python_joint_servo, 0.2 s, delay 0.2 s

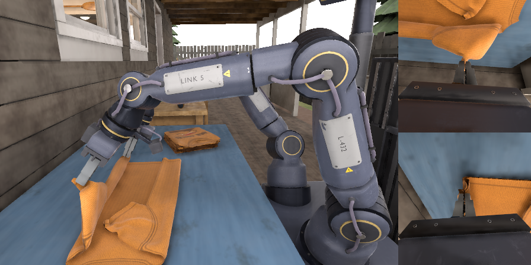R joints -3 34 8 74 -22 51 -75, 635 -173 53, 42 15 -90, -91 3 -42, 2. L joints -22 27 -9 77 -29 46 22, 637 166 130, 60 0 -80, 1 100 0, 3. Torso joints 284. Base. Camera 409 644 363, -3 -96 -28, -100 4 -2
right.servo_j([-0.049, 0.585, 0.133, 1.292, -0.392, 0.887, -1.312])
right.gripper.move(0.002)
left.servo_j([-0.376, 0.473, -0.164, 1.341, -0.500, 0.802, 0.379])
left.gripper.move(0.003)
torso.move(0.284)
base.move(0.000, 0.000, 0.000)

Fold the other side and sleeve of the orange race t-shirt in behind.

right.servo_j([-0.045, 0.542, 0.124, 1.394, -0.409, 0.795, -1.292])
right.gripper.move(0.001)
left.servo_j([-0.420, 0.405, -0.213, 1.547, -0.578, 0.659, 0.485])
left.gripper.move(0.001)
